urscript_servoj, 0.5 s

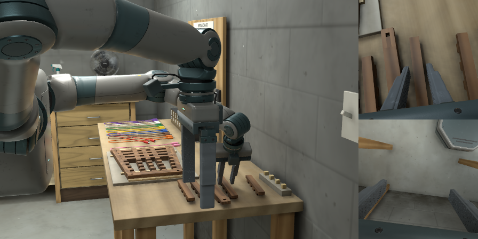R joints -11 120 18 123 -62 78 -142, 429 -423 263, 0 0 -100, 0 100 0, 128. L joints 92 21 -111 77 -102 95 143, 704 250 32, 3 50 -87, 100 -7 0, 34. Torso joints 709. Base. Camera 235 -1193 550, 20 96 -19, 98 -21 -1
servoj([-0.1956, 2.1003, 0.3118, 2.1492, -1.0860, 1.3590, -2.4798]) # right
rq_move(0) # right
servoj([1.6003, 0.3673, -1.9296, 1.3481, -1.7845, 1.6536, 2.4980]) # left
rq_move(188) # left
set_torso([0.709])
set_base([0.000, 0.000, 0.0000])

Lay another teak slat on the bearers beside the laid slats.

servoj([1.6063, 0.3735, -1.9269, 1.3590, -1.7859, 1.6539, 2.5034]) # left
rq_move(255) # left
set_base([0.000, 0.000, -0.0001])
